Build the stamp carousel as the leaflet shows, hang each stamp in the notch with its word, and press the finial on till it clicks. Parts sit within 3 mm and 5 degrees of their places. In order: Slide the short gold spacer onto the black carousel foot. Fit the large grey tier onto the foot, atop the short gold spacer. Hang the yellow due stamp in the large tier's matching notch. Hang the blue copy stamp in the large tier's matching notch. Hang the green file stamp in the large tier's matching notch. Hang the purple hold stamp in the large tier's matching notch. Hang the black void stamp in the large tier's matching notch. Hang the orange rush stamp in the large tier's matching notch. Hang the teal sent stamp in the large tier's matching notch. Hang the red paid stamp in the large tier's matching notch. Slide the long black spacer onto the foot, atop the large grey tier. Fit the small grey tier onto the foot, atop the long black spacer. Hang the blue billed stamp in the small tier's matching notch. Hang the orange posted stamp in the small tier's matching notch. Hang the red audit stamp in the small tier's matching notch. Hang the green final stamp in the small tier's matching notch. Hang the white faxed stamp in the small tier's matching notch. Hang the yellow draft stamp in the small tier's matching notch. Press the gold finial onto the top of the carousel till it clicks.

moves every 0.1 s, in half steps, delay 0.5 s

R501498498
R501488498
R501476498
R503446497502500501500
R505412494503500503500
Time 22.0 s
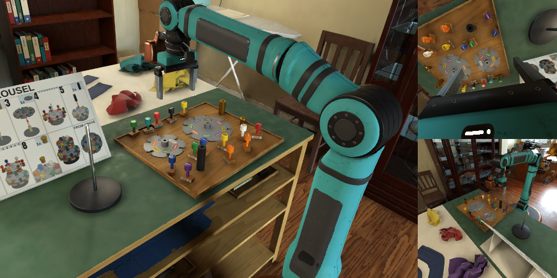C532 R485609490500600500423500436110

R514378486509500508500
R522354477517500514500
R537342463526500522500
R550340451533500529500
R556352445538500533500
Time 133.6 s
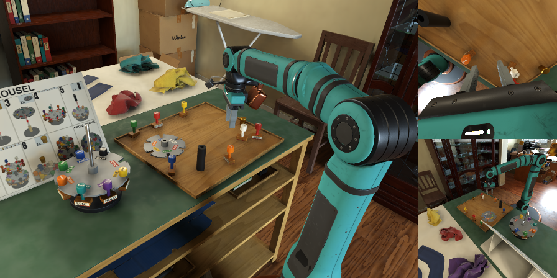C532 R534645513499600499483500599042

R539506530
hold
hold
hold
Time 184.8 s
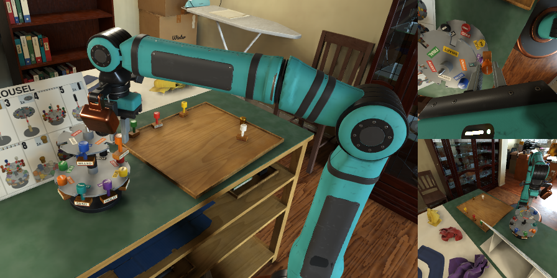C532 R453618433500600500597500477022

R504496501
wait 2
R495502505
R485506507
R474510514
R469510515
R467508516
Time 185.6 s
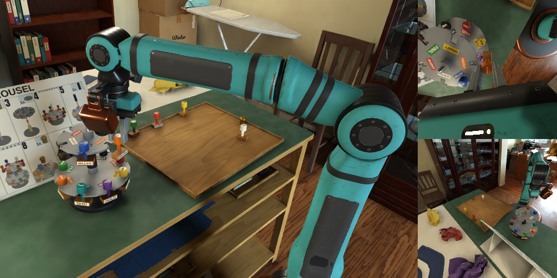C532 R453618433500600500597500478022

R469506515
R476508512
R483510508
hold
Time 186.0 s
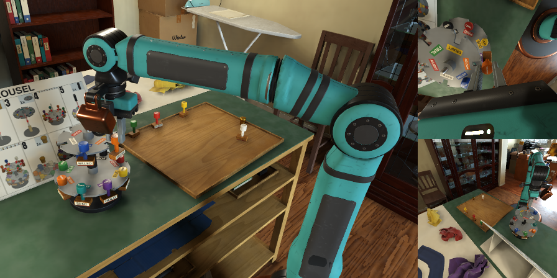C532 R450619435500600500597500478022

R498502502
hold
hold
R502498500500500500520
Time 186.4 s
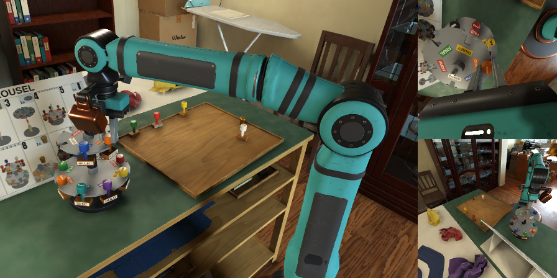C532 R445621437500600500597500478022

hold
hold
hold
hold
hold
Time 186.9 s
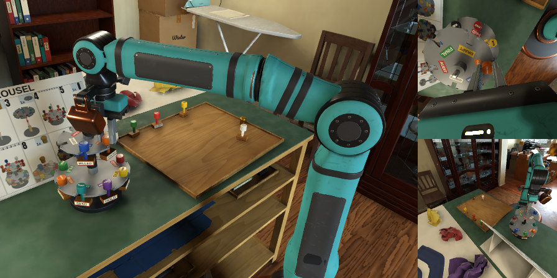C532 R444622437500600500597500478022

R504482499
R503466503
R506450519500502502500
R509446541
R516470576500506500500
R522502610500508500500
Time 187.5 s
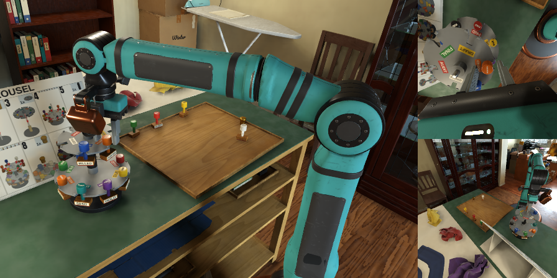C532 R444622437500600500597500478042

R525532640500510500500
R529548656500512500500
R532554665502512499500
R531558668502514499500
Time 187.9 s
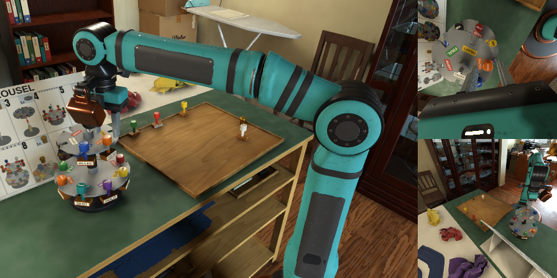C532 R444616439500600500597500477042

R531560670502512499500
R532560670502514499500
R531560671502512499500
R532558669502512499500
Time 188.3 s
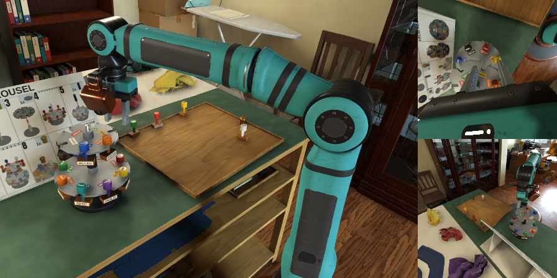C532 R447618458500600499596500473042

R531560670502512499500
R532560670502514499500
R531560671503514501500
R530558668503512501500
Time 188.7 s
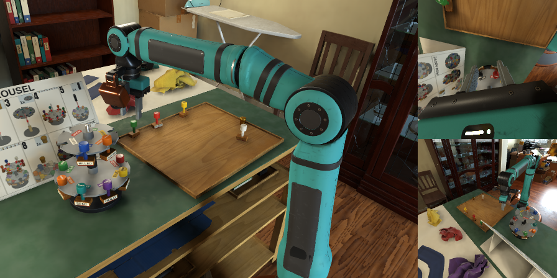C532 R452628485500600499594500466042

R529556661503512501500
R526552645502510499500
R522540614502508499500
R515528580502506499500
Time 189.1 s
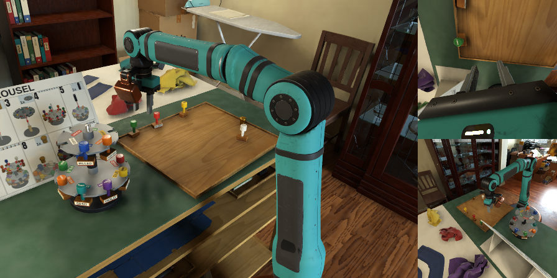C532 R456637511500600499592500460042

R509514545
hold
hold
hold
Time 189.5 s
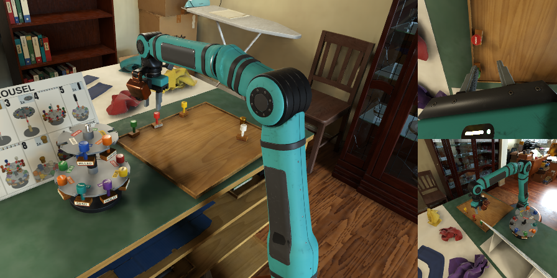C532 R460646537500600499589500454042

hold
hold
R501498497
R500498496
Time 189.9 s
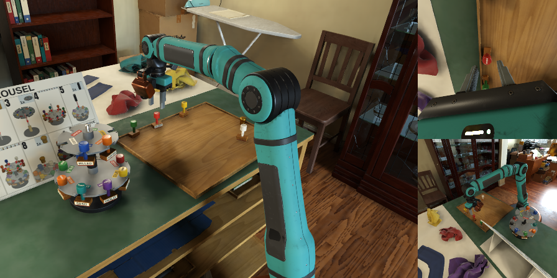C532 R462650547500600500587500451042

hold
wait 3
R502506499
R502518499
R502536499
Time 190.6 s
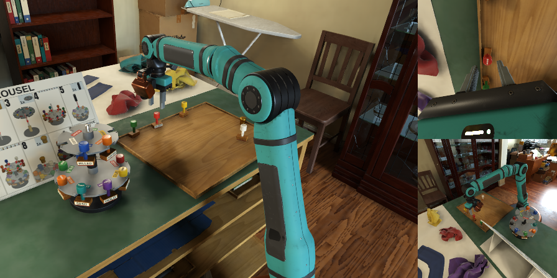C532 R462650547500600500587500451042

R500548500
R502548499
R502540499
R501524497
R501514497
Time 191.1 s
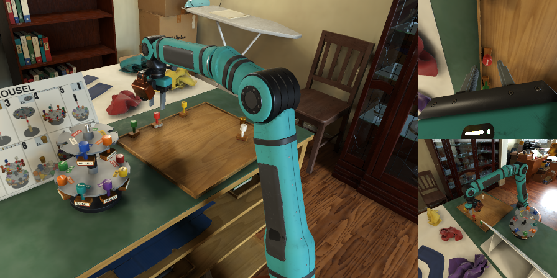C532 R462652547500600500587500451042

hold
hold
hold
R502496499500500500460
